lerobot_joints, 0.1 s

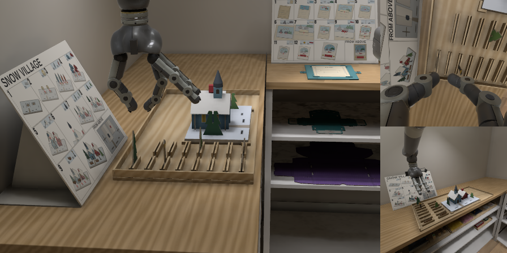R joints -40 64 -48 60 -111 -87 20, 733 221 160, -1 0 -100, -100 -6 1, 13, tips 0 -19 176, 30 125 157, 0 17 178, -30 124 157. Torso joints 798. Base. Camera 524 1552 531, 7 -95 -31, -100 -7 -2
{"j1.pos": -40.2, "j2.pos": 63.9, "j3.pos": -47.9, "j4.pos": 60.2, "j5.pos": -110.5, "j6.pos": -86.9, "j7.pos": 19.6, "grip.pos": 8, "thumb_x.pos": 0.0, "thumb_y.pos": -18.9, "thumb_z.pos": 176.0, "index_x.pos": 30.3, "index_y.pos": 124.9, "index_z.pos": 156.9, "middle_x.pos": 0.0, "middle_y.pos": 17.1, "middle_z.pos": 178.1, "ring_x.pos": -30.3, "ring_y.pos": 124.3, "ring_z.pos": 157.2, "t1.pos": 797.8, "forward.pos": 0.0, "left.pos": 0.0, "turn_left.pos": 0.0}

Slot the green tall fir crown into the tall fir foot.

{"j1.pos": -40.2, "j2.pos": 67.0, "j3.pos": -47.6, "j4.pos": 56.8, "j5.pos": -109.7, "j6.pos": -85.5, "j7.pos": 26.0, "grip.pos": 9, "thumb_x.pos": 0.0, "thumb_y.pos": -19.3, "thumb_z.pos": 176.1, "index_x.pos": 30.3, "index_y.pos": 124.9, "index_z.pos": 157.1, "middle_x.pos": 0.0, "middle_y.pos": 16.6, "middle_z.pos": 178.1, "ring_x.pos": -30.3, "ring_y.pos": 123.8, "ring_z.pos": 157.5, "t1.pos": 797.9, "forward.pos": 0.0, "left.pos": 0.0, "turn_left.pos": 0.0}
